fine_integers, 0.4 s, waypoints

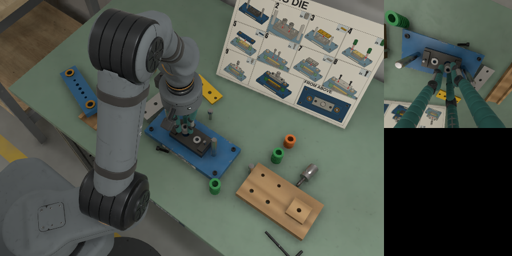R 471 -18 77, 0 1 -100, -86 50 0, 21. Camera 111 -365 970, 36 32 -88, 61 -79 -4
47095,-1814,7690,-15652,27193,86,2084

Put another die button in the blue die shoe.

47049,-1976,7051,-15647,27196,85,0
